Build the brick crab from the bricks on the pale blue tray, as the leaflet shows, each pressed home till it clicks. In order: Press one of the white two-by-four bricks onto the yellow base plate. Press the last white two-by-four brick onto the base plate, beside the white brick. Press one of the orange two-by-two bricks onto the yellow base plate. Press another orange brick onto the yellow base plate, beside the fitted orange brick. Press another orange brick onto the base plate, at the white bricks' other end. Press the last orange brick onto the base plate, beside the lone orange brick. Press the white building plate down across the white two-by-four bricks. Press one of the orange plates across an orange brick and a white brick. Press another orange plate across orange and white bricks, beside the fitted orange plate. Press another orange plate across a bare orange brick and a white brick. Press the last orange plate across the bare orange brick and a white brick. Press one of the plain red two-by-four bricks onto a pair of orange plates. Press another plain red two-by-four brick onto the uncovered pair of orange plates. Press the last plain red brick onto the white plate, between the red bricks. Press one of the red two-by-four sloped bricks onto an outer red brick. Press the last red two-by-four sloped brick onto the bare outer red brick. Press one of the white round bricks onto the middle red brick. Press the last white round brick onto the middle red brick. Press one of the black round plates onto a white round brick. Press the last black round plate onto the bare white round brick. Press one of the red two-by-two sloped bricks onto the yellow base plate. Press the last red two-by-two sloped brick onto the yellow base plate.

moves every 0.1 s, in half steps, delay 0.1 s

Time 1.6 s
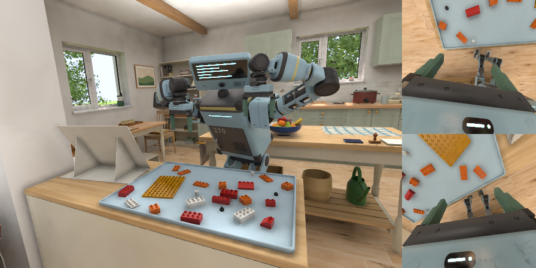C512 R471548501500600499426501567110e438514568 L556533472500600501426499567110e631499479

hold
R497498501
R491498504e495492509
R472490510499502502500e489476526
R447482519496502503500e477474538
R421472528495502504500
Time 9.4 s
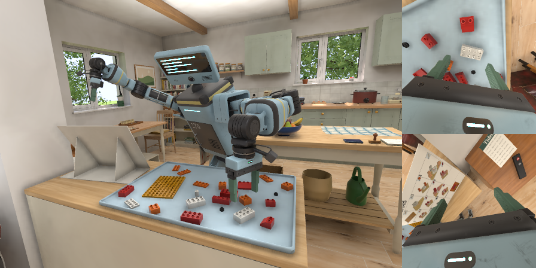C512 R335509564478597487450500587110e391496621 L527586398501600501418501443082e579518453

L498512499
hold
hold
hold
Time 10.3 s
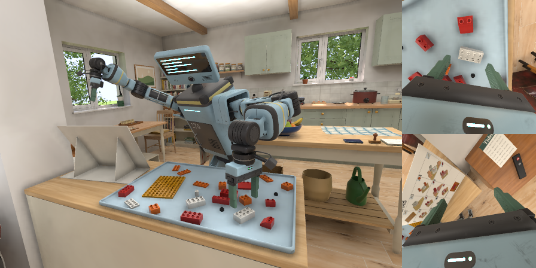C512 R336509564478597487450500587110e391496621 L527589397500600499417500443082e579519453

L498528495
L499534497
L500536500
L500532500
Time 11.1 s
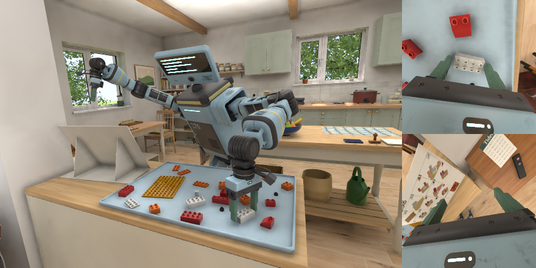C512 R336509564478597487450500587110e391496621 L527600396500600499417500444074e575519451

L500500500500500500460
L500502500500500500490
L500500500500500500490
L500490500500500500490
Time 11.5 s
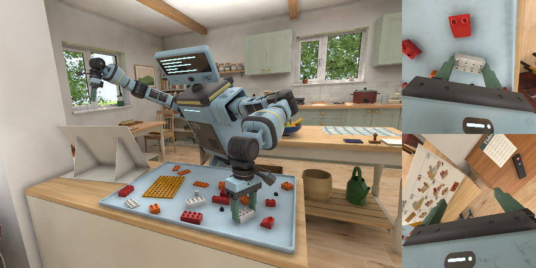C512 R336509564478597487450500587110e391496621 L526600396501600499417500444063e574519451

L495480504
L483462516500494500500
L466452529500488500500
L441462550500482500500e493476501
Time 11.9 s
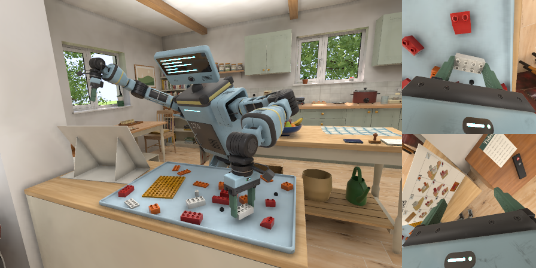C512 R336509564478597487450500587110e391496621 L525596397500600499418500443063e576518451

L421480567500476500500e473464495
L410492574500474500500e457456491
L407498577500472500500
L406500579500472500500
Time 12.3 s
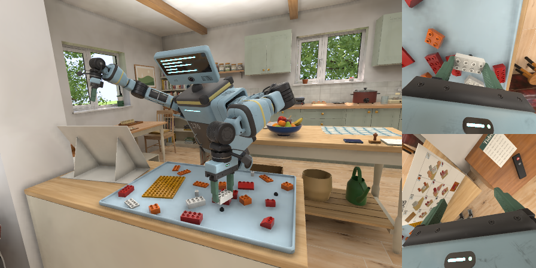C512 R336509564478597487450500587110e391496620 L509590410501600498428499430063e570510450

L406500579501472503500
L406498579501470503500
L404498578501470503500
L404500578500472500500
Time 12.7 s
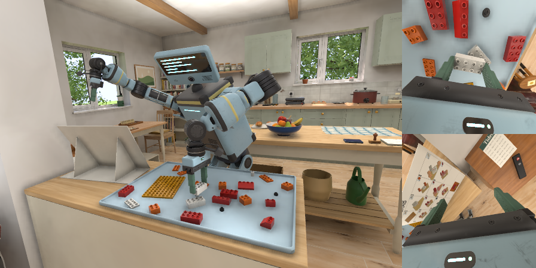C512 R336509564478597487450500587110e391496621 L488590427501600498445499416063e554500449

L404500578500472500500
L404500578499470502500e405482513
L407502577501472503500e421510503
L419510566501476503500e438536494
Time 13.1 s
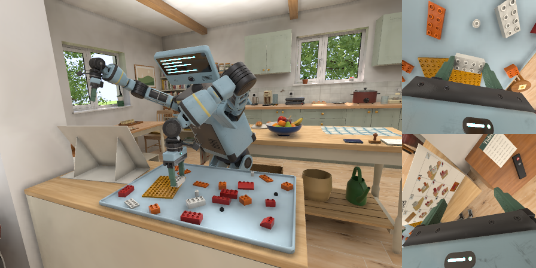C512 R335509564478597487450500587110e391496620 L467590445501600498465499406063e532493451

L434516551499480502500e450544491
L458516532499486502500e467536494
L478510515e484522496
L493506505502498501500
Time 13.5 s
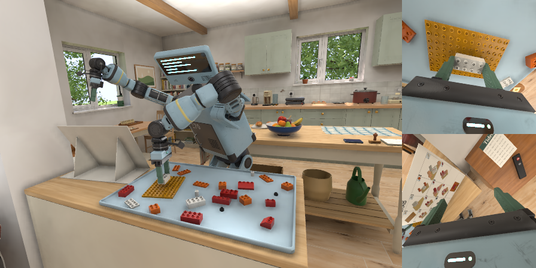C512 R335509564478597487450500587110e391496621 L453593457501600498479499402063e520500450

L499502502
hold
hold
L501504503
L502510505e503512495
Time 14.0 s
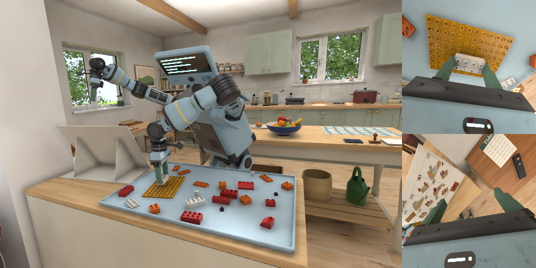C512 R336509564478597487450500587110e391496620 L452594457501600499480499402063e519502449

L507514504e510522490
L511514501e512520490
L509514500
L504512500
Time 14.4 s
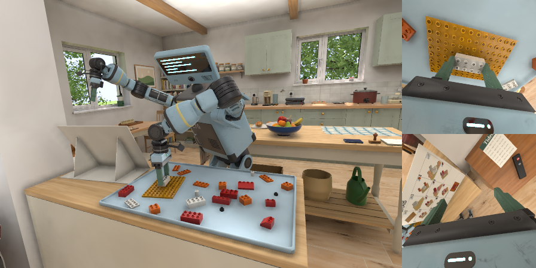C512 R336509564478597487450500587110e391496621 L453597458501600499480499402063e521505448

L502506501
L501504503
L500502500
L500502496
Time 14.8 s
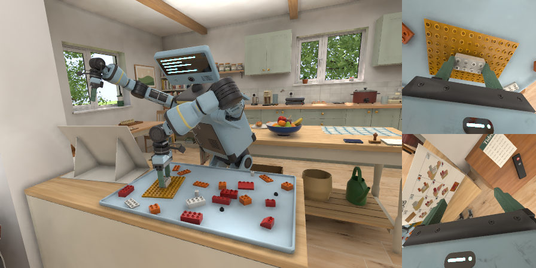C512 R336509564478597487450500587110e391496621 L454598458501600499480499402063e521506448

L499506497
L500510500
L500518500
L500526500
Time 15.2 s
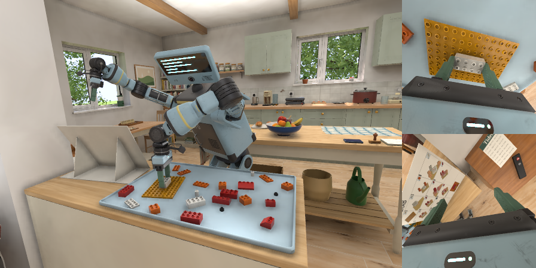C512 R336508564478597487450500587110e391496621 L454598458501600499480499402063e521506448

L500526500
hold
hold
L500512500
L500506500
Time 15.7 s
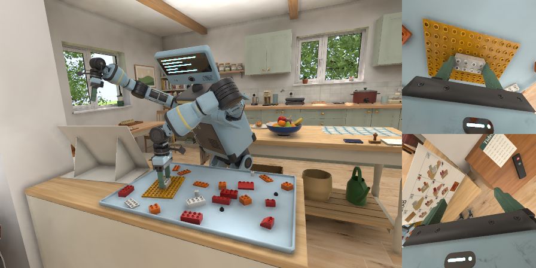C512 R336509565478597487450500587110e391496621 L454599458501600499480499402063e520506448

L500502500
L500500500500500500514
L500500500500500500508
hold
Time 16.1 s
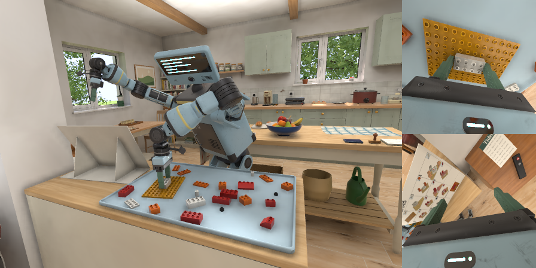C512 R335509564478597487450500587110e391496621 L454599458501600499480499402074e521506448

hold
L500498500
L500490500
L500478500
L505468496500504500500
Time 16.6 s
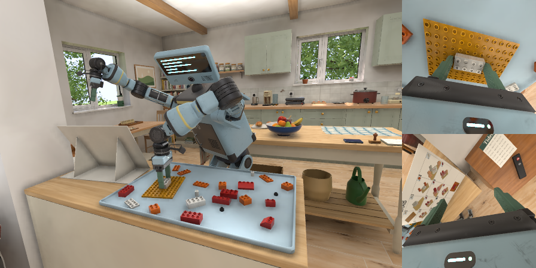C512 R336509564478597487450500587110e391496621 L454598458501600499480499402071e521506448

L514464487501512498500
L531474462501528498500
L551490439502544501511e569516485
L570500420502558501500e586530483
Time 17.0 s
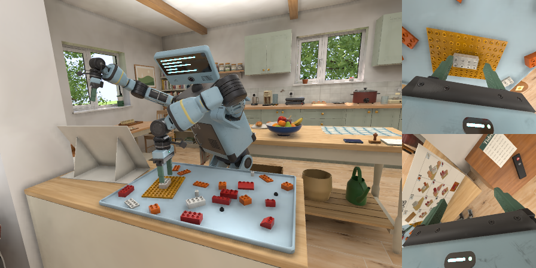C512 R335509565478597487450500587110e391496621 L457592454501600499470500405071e527503447

L581502407500566500500e588532488
L584502402498570499500e587532494
L581502403498572499500e578534499
L573508414501566498500
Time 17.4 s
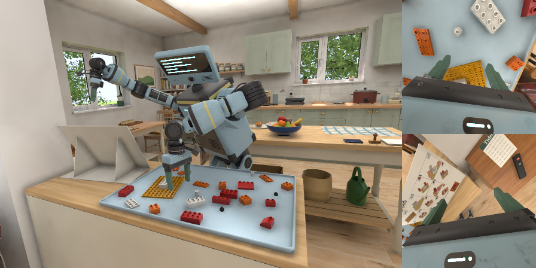C512 R336509564478597487450500587110e391496621 L474592435500600499430499429082e546510445

L561516428501554498500
L539516453500534500500
L519512476498518499500
L506506492
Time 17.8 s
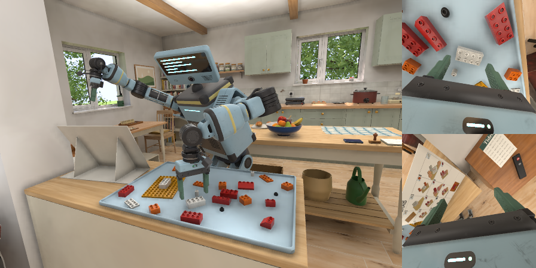C512 R336509564478597487450500587110e391496621 L487594419500600500408500461082e557515445

hold
L500500500500500500500
hold
L500502500
L497510501
L495520504
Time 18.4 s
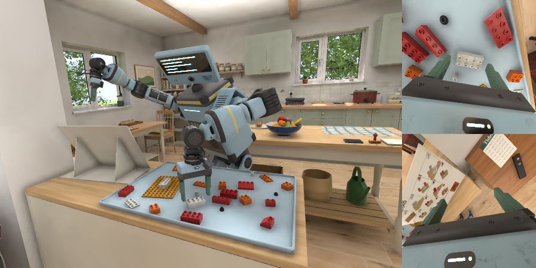C512 R336509564478597487450500587110e391496621 L488595418500600499406500465082e557516445

L495524504
L497522501500498500492
L498516499
L500508500500500500460
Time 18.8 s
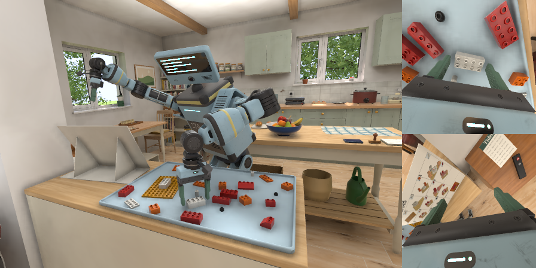C512 R335509564478597487450500587110e391496621 L487600419500600499407500464082e555516445

L500502500500500500460
L500500500500500500460
L500500500500500500490
L500500500500500500490
L499490502500500500490
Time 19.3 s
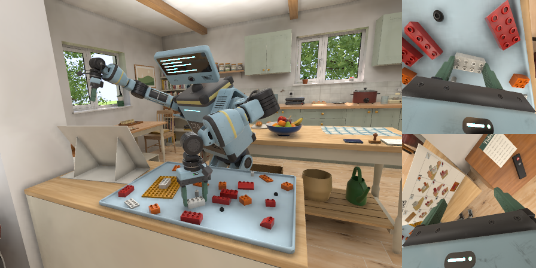C512 R336509564478597487450500587110e391496621 L487600419500600499407500464063e554516444

L495478504500498500500
L484460517500488500500
L466448534500476500500
L443458556500462500500e464476499
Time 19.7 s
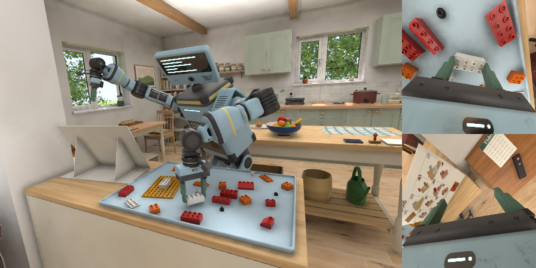C512 R336509564478597487450500587110e391496621 L486596420500600499408500460063e555515445

L424476570500450500500
L415490582500444500500
L411496586502440501500
L411500586502438501500e408476510
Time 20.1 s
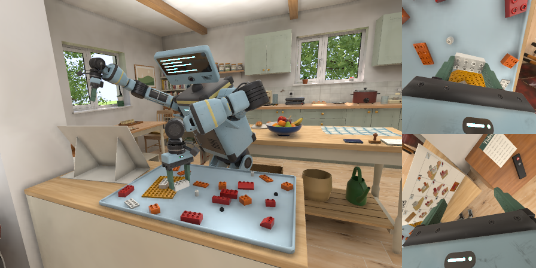C512 R336509564478597487450500587110e391496621 L470589435501600499427500431063e543508445

L412500584499440502500e406482515
L420504577499446502500
L431508565500452500500e425500517
L453522545502466501500e449522507
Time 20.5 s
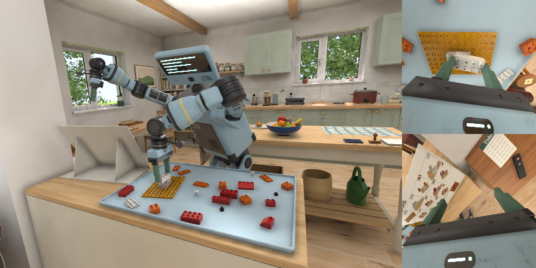C512 R335509564478597487450500587110e391496620 L452590453501600499464500407063e522503448

L473532524501482503500e470524502
L489526508e487516500
L497516501500498500500
hold
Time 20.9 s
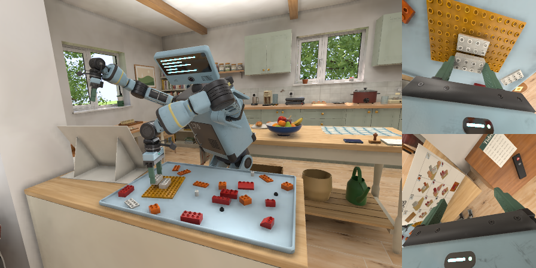C512 R335509564478597487450500587110e391496621 L444595460500600500480500402063e514507449

hold
hold
L503504499
L507508499
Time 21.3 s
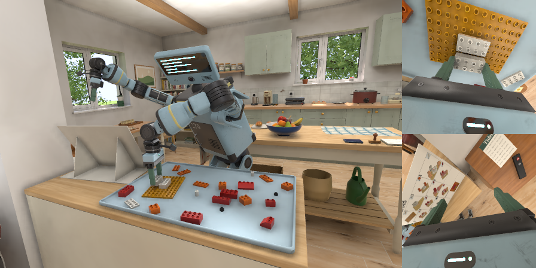C512 R336509564478597487450500587110e391496621 L445596460501600500480500402063e514508449

L507510499
L504510500
hold
L502502501
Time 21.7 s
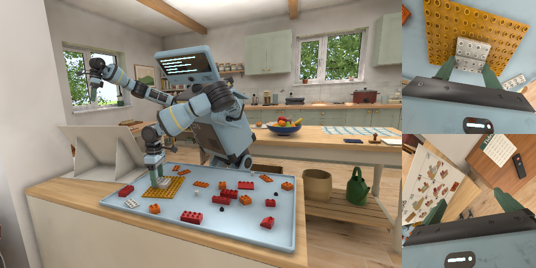C512 R336509564478597487450500587110e391496621 L446598460501600500480500402063e514508449

L501502498
L500502496
L499506497
L500510500
L500520500
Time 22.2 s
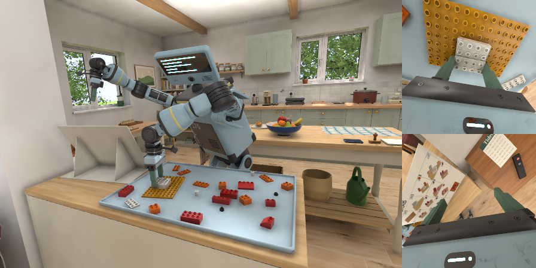C512 R336509564478597487450500587110e391496621 L446598460501600500480501402063e514509449

L500528500
L500526500
L500522500
hold
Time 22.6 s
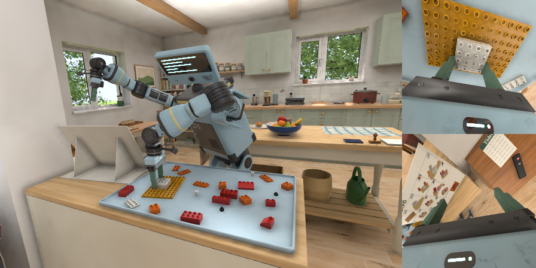C512 R336509565478597487450500587110e391496621 L446599460501600500480500402063e514509449

hold
L500514500
L500506500
L500502500
L499500502503500499514
L499500502503500499508
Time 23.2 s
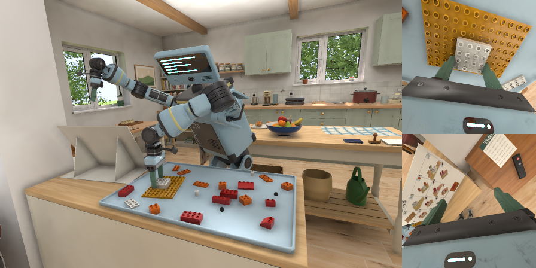C512 R335509564478597487450500587110e391496621 L446599460501600500480500402063e514509449

L500500500500500500500
hold
L500498500
L500490500
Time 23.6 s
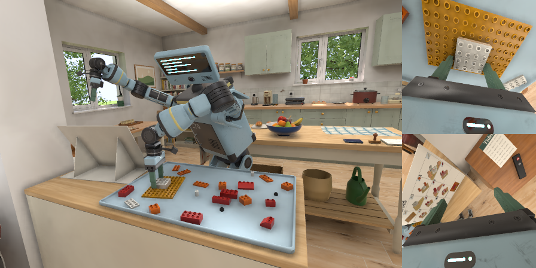C512 R335509564478597487450500587110e391496621 L446599460501600500480501402071e514509449

L502478501
L508468498500502500500
L518464492500506500500
L545476479500514500500
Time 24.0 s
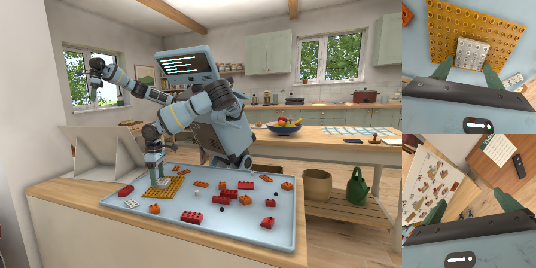C512 R335509564478597487450500587110e391496621 L446595459501600500480501402071e516507449

L573490464500524500479e581508480
L595500453500532500500e604518479
L611502446500536500500e621522485
L616502444500538500500e630526495
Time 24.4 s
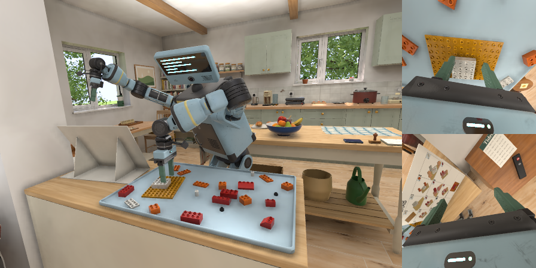C512 R335509564478597487450500587110e391496621 L461591452500600500464500407055e532507445

L618500445499538497500e630538504
L618500445499538497500
L619502443499538497500
L617502442498538499500
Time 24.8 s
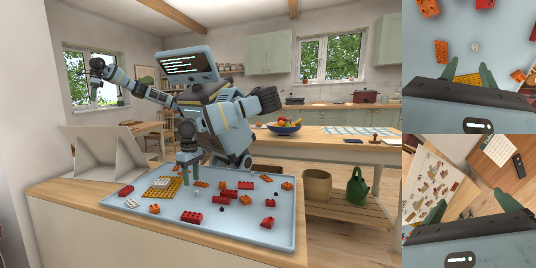C512 R336509564478597487450500587110e391496621 L487591440500600500439500421050e561515446

L617502442500538500500
L619502443501538498500
L616504444499538497500
L604510449499532497500e554564547
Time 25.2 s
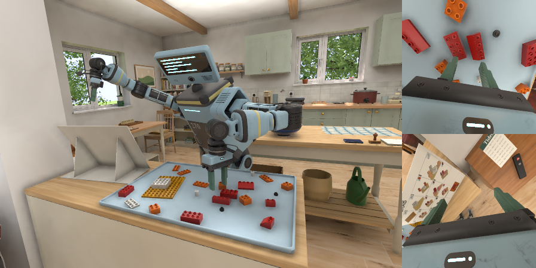C512 R336509564478597487450500587110e391496621 L512592428499600500418499442050e585534456

L588514459499526497500e540544540
L559514470499518497500e523522524
L529510484498510499500
L511506492
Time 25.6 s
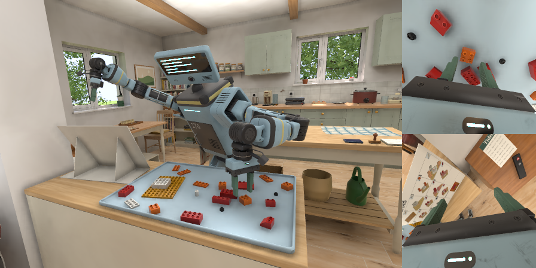C512 R336509564478597487450500587110e391496621 L531594419499600500408499460050e594545464

L504502497
hold
hold
L500510500
